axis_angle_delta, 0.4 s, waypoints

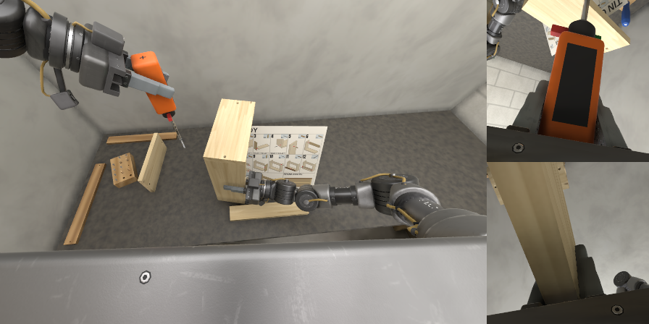R 394 47 166, 18 98 1, -98 18 0, 18. L 440 144 546, 28 -70 -65, 93 37 0, 42. Base. Camera 118 -2 764, 53 -2 -85, -3 -100 0

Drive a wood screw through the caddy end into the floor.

right position: 0.0 0.0 -0.1; rotation: -0.94 -0.25 0.22 0.7; gripper: 0.0
left position: -4.0 -10.0 3.6; rotation: -0.02 0.00 -1.00 16.4; gripper: 3.2
base: 0.0 0.0 -0.1
